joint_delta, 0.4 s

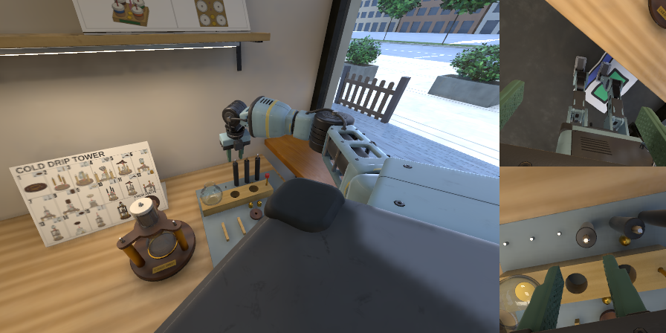R joints 94 61 -84 74 -100 80 -140, 544 -504 197, 15 -8 -99, -44 -90 0, 40. L joints 119 37 -64 114 119 -115 87, 329 159 469, 0 0 -100, 0 -100 0, 110. Torso joints 497. Base. Head -50 38. Camera 96 -67 634, 51 -60 -62, -77 -64 0

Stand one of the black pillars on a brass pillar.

R496501500491500494489500 E500499
